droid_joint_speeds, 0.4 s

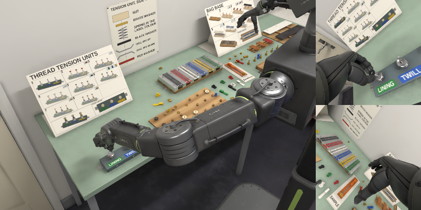R joints 34 91 -21 126 -103 71 -142, 442 -358 291, 0 0 -100, 100 0 0, 81, tips 13 -10 103, 18 89 104, 3 90 105, -11 90 102, -24 88 86. L joints 93 79 -119 83 94 -27 0, 516 505 88, 0 0 -100, -100 5 0, 12, tips 13 -26 104, 20 -52 106, 6 -50 105, -9 -35 51, -18 -34 46. Torso joints 779. Base. Camera -157 873 933, 54 -53 -65, -72 -69 -4

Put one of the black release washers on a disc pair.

[0.00, 0.00, 0.00, 0.00, 0.00, 0.00, 0.00, 0.00, 0.000, 0.000, 0.000, 0.000, 0.000, 0.000, 0.000, 0.000, 0.000, 0.000, 0.000, 0.000, 0.000, 0.000, 0.000, -0.05, -0.02, -0.01, -0.02, 0.01, 0.06, 0.00, 1.00, 0.000, 0.000, 0.000, 0.000, 0.000, 0.000, 0.000, 0.000, 0.000, 0.000, 0.000, 0.000, 0.000, 0.000, 0.000, 0.000, 0.000, 0.000, 0.000]
